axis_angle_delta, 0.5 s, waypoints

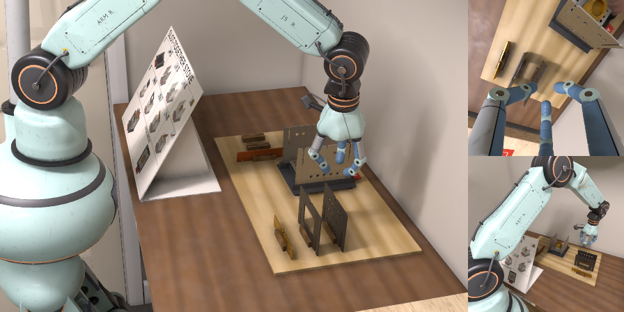R 512 -255 987, 9 11 -99, 99 -9 8, 31, tips 0 -24 146, 20 12 146, -20 12 146. Base. Camera -74 -1288 1697, 28 81 -51, 95 -32 1

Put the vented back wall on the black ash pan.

position: -0.8 -2.3 -3.4; rotation: 0.79 0.61 0.08 6.6; gripper: 3.2; thumb: 0.0 0.0 0.0; index: 0.1 0.0 0.0; middle: -0.1 0.0 0.0
base: 0.0 0.0 0.0
